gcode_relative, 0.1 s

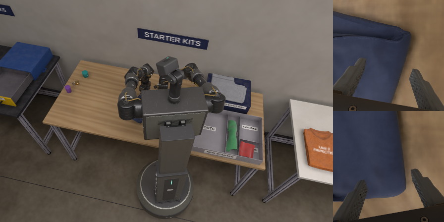R 481 3 60, -8 6 -99, 77 -63 -10, 70. L 594 137 61, -9 6 -99, 78 -62 -11, 70. Base. Camera -747 189 1681, 57 -11 -81, -12 -99 5

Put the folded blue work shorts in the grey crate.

T1 G91 G1 X-0.1 Y0.2 Z-8.5
T2 G91 G1 X0.1 Y0.0 Z-8.9 A0.2 B0.0 C0.0 S70.0
